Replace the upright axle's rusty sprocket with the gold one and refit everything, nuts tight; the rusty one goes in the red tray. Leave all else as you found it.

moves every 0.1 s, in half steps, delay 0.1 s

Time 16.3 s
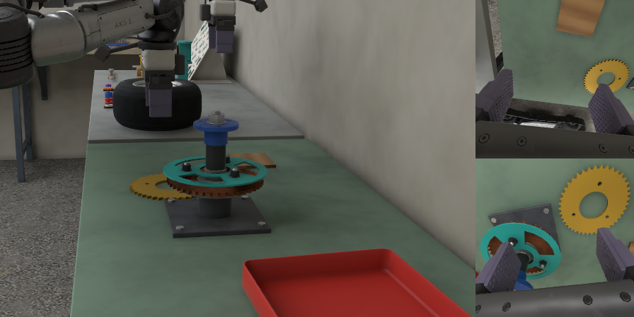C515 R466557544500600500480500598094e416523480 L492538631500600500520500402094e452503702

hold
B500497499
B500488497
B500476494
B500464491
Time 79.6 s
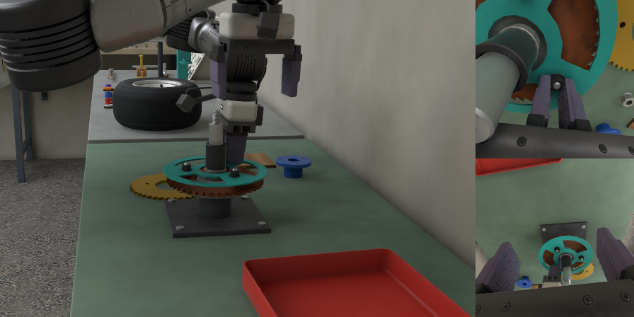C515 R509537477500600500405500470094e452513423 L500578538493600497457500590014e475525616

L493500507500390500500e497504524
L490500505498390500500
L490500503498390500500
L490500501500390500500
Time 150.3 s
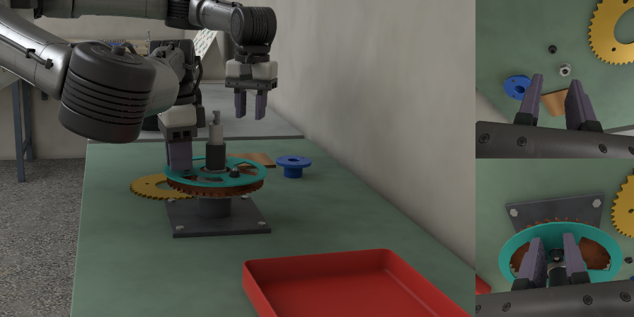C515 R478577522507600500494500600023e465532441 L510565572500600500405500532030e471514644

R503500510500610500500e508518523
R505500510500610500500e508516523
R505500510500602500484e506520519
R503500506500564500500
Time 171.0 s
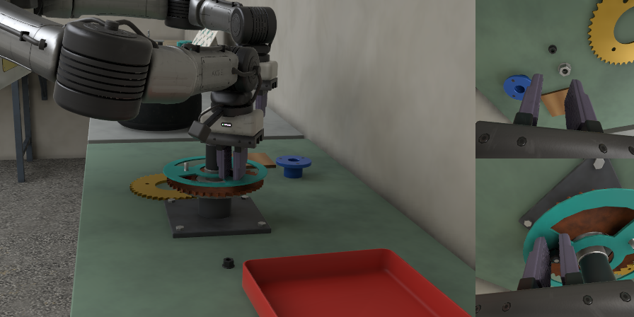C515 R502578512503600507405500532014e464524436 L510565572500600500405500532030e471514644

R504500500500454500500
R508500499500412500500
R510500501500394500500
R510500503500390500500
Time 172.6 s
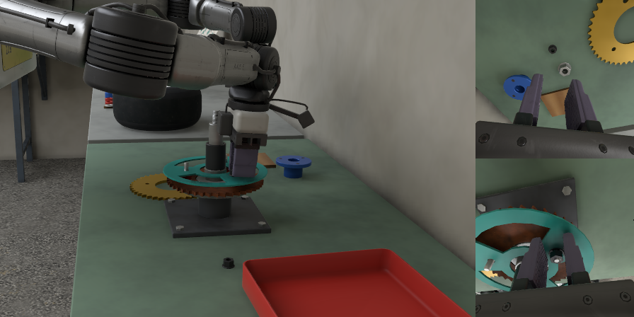C515 R506578515493600499519500402023e471520445 L510565572500600500405500532030e471514644

R500500496500546500500
R499500492500588500500
R499500488500606500500
R497500488500610500500e486504479
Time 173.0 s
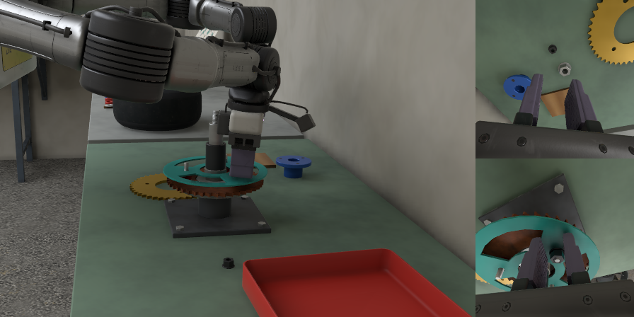C515 R505578514493600502475500403023e469521442 L510565572500600500405500532030e471514644

R493500491500610500500e486502479
R493500493500610500500e486504481
R491500495500610500500e486504481
R490500497500610500500
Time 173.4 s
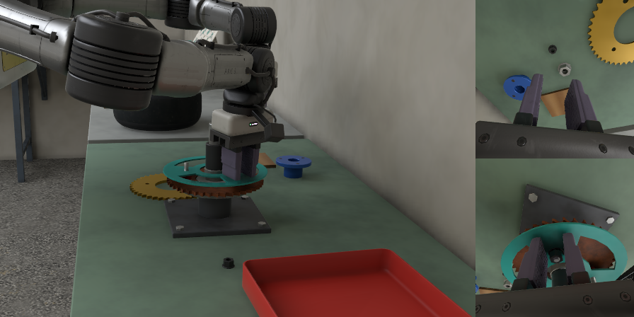C515 R504578512497600506411500454023e466522438 L510565572500600500405500532030e471514644

R488500499500610500500
R490500501500604500484
R494500501500564500500
hold
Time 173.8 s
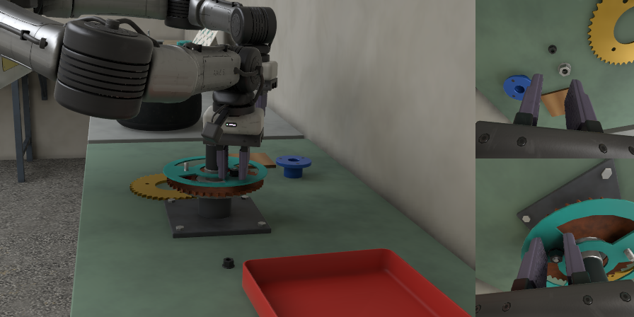C515 R502578512503600507404501529023e464524437 L509565572500600500405500532030e471514644

hold
hold
hold
R500500500500492500500
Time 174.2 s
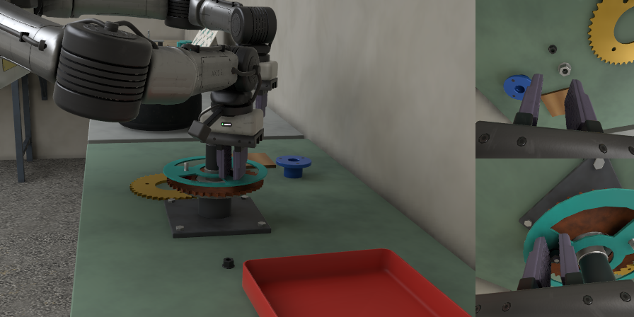C515 R502578512503600507405501532014e464524436 L510565572500600500405500532030e471514644

R504500500500454500500
R508500499500412500500e507488505
R510500501500394500500e509486507
R510500503500390500500e511492513
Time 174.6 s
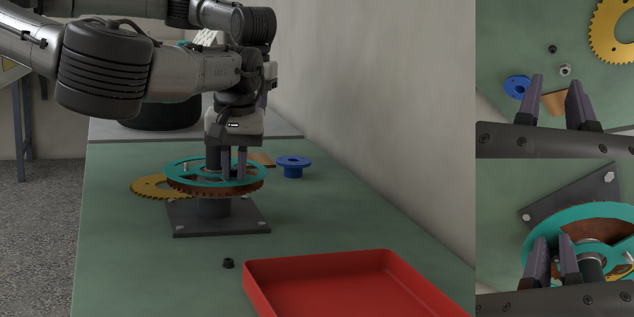C515 R503578512500600507401500488014e465522438 L510565572500600500405500532030e471514644

R509500505500390500500e514492517
R509500507500390500500e516490520
R507500509498390500500
R505500510500392500500
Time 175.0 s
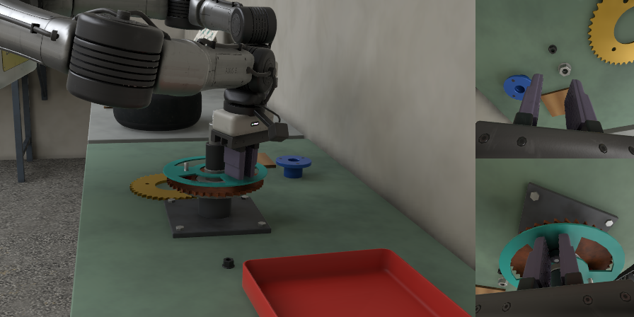C515 R505578513494600504443500418014e468521441 L510565572500600500405500532030e471514644

R503500512500390500500
R501500510500398500500
R501500508500438500500
R500500502500478500500
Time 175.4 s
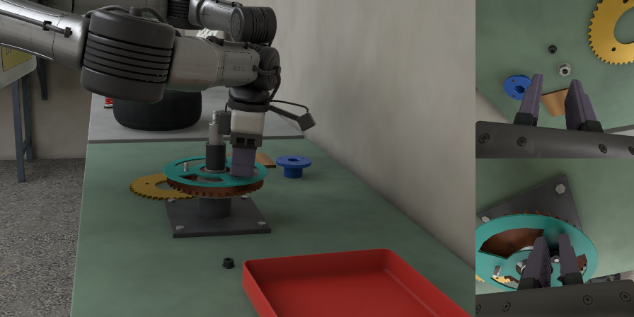C515 R505578515493600499515500401014e470520445 L510565572500600500405500532030e471514644

hold
hold
R500500500500500500510
R500500500500500500509
hold
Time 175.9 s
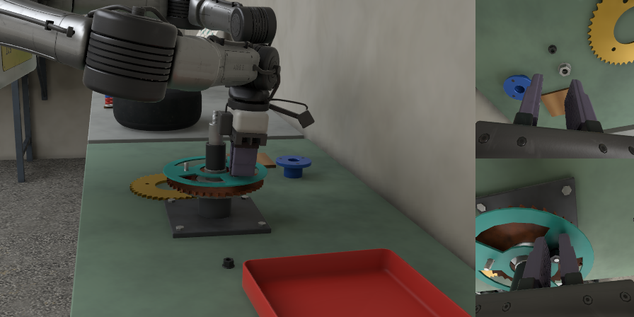C515 R505578515493600499520500402014e470520445 L510565572500600500405500532030e471514644

hold
R500500500500508500500
R500500496500548500500e495496490
R501500492500588500500
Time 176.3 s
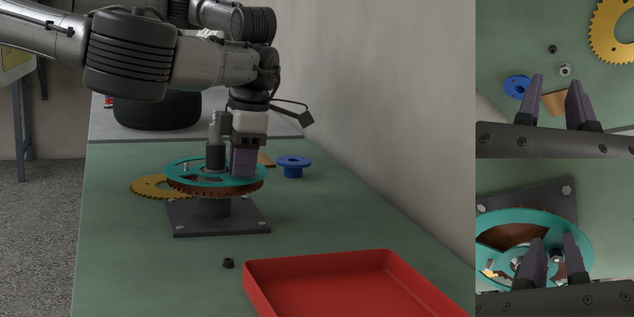C515 R505578515493600499512500401023e470520444 L510565572500600500405500532030e471514644

R499500488500606500500
R495500488500610500500
R493500491500610500500e486506481
R493500493500610500500e486504481
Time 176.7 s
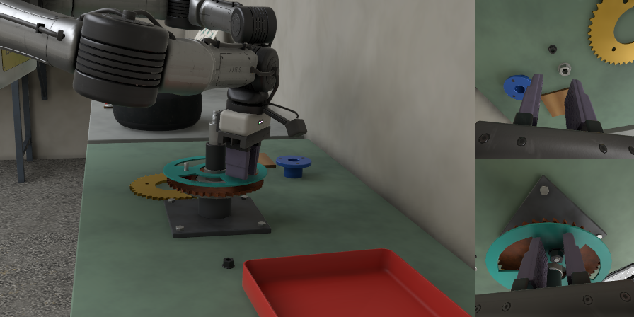C515 R505578513494600505437500422023e467522440 L510565572500600500405500532030e471514644

R491500495500608500500e488504485
R490502497500608500500e488504485
R488500499500610500500e491506489
R490500501500602500484e493506493
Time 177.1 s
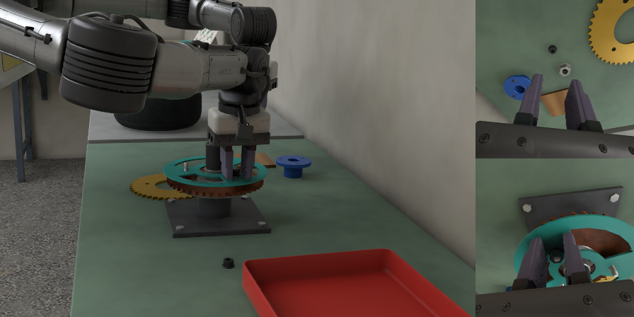C515 R503578512500600507400500494023e464523437 L510565572500600500405500532030e471514644

R494500501500564500500
hold
hold
R500500500500500500500
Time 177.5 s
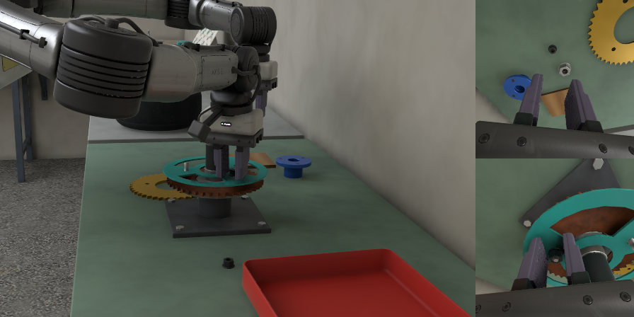C515 R502578512503600507405500532015e464523436 L510565572500600500405500532030e471514644

hold
R500500500500492500500
R504500500500454500500
R508500499500412500500
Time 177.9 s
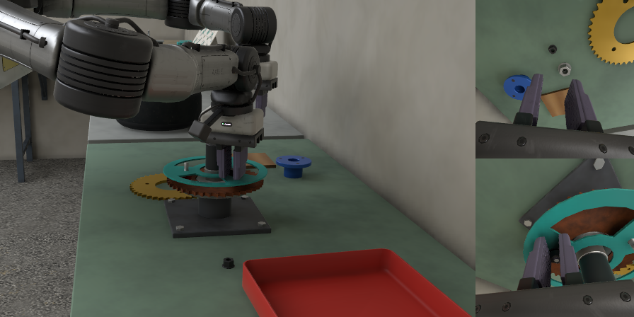C515 R502578512502600507403500526014e464523437 L510565572500600500405500532030e471514644

R510500501500392500500
R510500503500390500500
R509500505500390500500e514486515
R509500507500390500500
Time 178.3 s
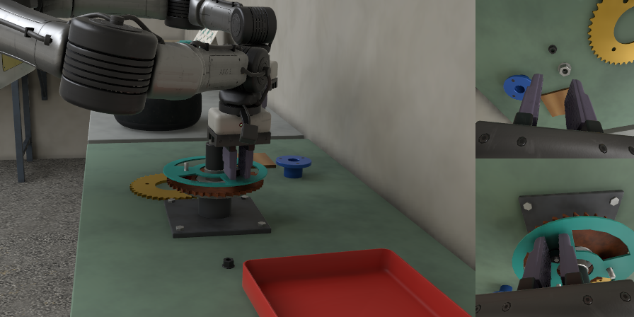C515 R504578512497600506414500449014e466521439 L510565572500600500405500532030e471514644

R507500509500390500500
R505500510500390500500
R503500512500390500500
R501500510500398500510
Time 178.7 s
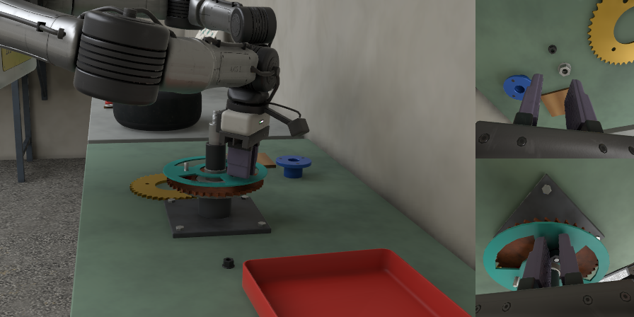C515 R505578514493600502481500402014e470521443 L510565572500600500405500532030e471514644

R501500506500436500509e509492513
R500500502
hold
R500500500500508500500
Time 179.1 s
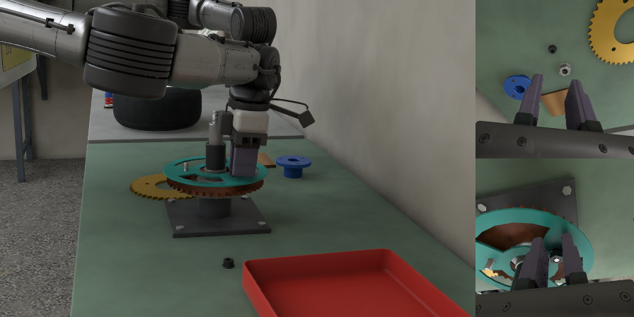C515 R506578515493600499519500402023e471519445 L510565572500600500405500532030e471514644

R500500496500546500500
R499500490500588500500
R497500488500606500500
R495500490500610500500e488502483
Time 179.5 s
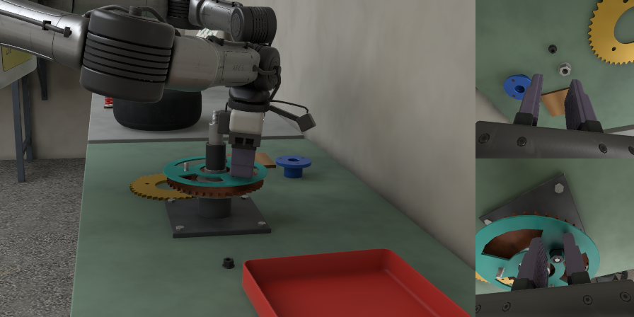C515 R505578514493600502475500403023e468521442 L510565572500600500405500532030e471514644

R495502490500610500500e488500483
R493500493500610500500e486504481
R489500495500610500500e486508483
R490500497500610500500e489508487
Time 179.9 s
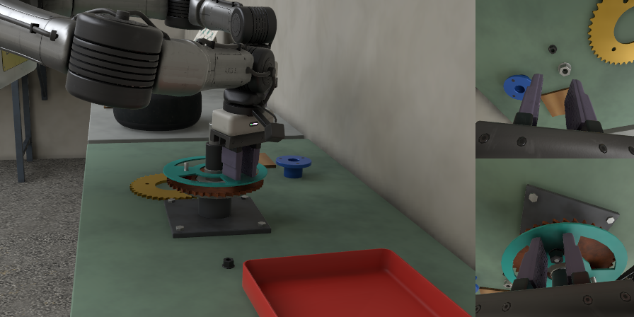C515 R504578512497600507411500454023e465522438 L510565572500600500405500532030e471514644

R490500499500610500500e491506489
R490500499500604500484
R494500501500564500500
hold
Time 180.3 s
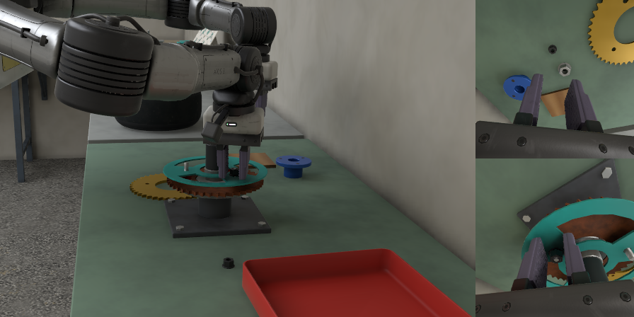C515 R502578512503600507404501529023e464523436 L510565572500600500405500532030e471514644

hold
hold
hold
R500500500500492502500
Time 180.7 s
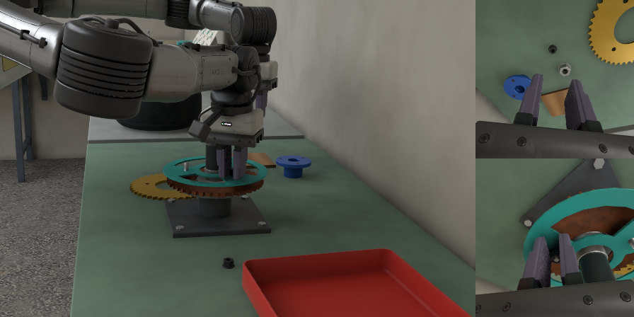C515 R502578512503600507405501532014e464523437 L510565572500600500405500532030e471514644

R504500500500454500500
R508500499500412500500
R510500501500394500500
R510500503500390500500e511486511
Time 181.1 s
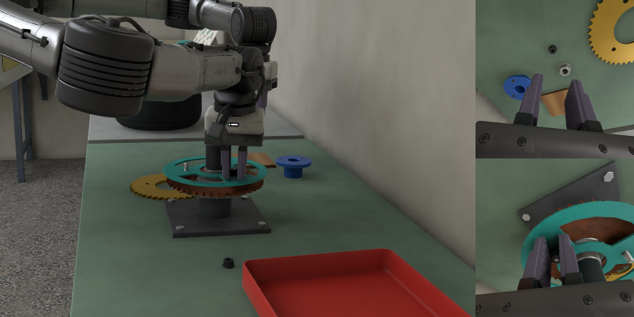C515 R503578512499600507401500488014e465523438 L510565572500600500405500532030e471514644

R511500505500390500500
R509500507500390500500
R507500509500390500500
R505500510500390500500
